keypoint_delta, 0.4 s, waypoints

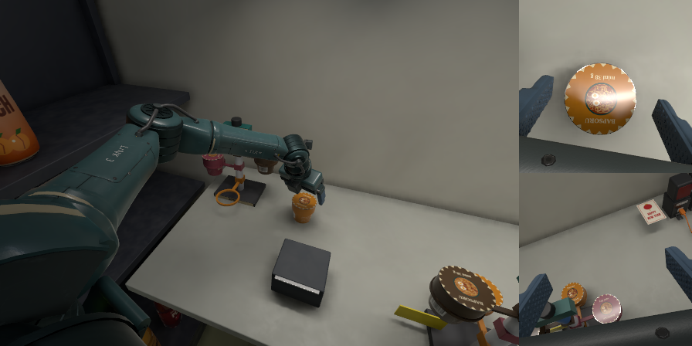R 542 136 75, 42 57 71, 86 0 -51, 110. L 140 476 549, 29 90 32, 77 -2 -64, 96. Base. Head 35 36. Camera 1432, 0 59 81, 100 0 0

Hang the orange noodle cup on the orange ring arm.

R500500500 L501538502498502499499501500 B500500500
